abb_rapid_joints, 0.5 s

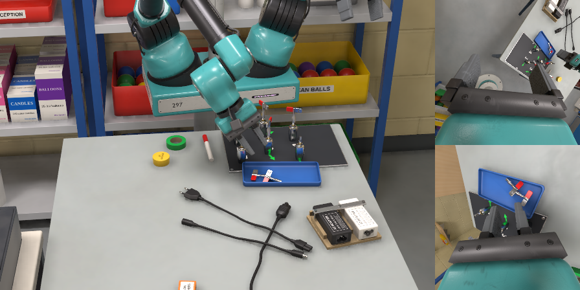R joints -14 43 87 13 32 -4, 718 -60 86, 27 51 -82, 17 -86 -48, 28. L joints -15 -4 131 -56 33 -105, 496 273 298, 59 3 -81, 33 -92 21, 94. Camera 2133 -446 1006, -83 17 -53, 21 98 0
T_ROB_R: MoveAbsJ [-14.1,43.3,87.0,13.2,32.0,-4.3], vmax, fine, tool0;
T_ROB_R: g_MoveTo 27.9;
T_ROB_L: MoveAbsJ [-15.2,-3.6,130.6,-56.2,32.8,-104.7], vmax, fine, tool0;
T_ROB_L: g_MoveTo 94.0;

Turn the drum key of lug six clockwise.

T_ROB_R: MoveAbsJ [-18.8,41.7,88.1,-3.8,39.0,-30.2], vmax, fine, tool0;
